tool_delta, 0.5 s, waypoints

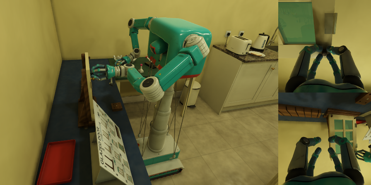R -141 596 1283, -73 44 -52, 11 -67 -73, 30, tips 0 -22 123, 22 0 123, 0 22 123, -22 0 123. L -236 444 855, -96 1 -28, 20 71 -68, 19, tips 0 16 123, 16 0 123, 0 -16 123, -17 0 123. Base. Camera 1585, 4 55 84, 100 -7 0

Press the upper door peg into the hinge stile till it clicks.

R500500500500500500501i500500500m500500500r500500500 L500500481500500500502i500500500m500500500r500500500 B500500500
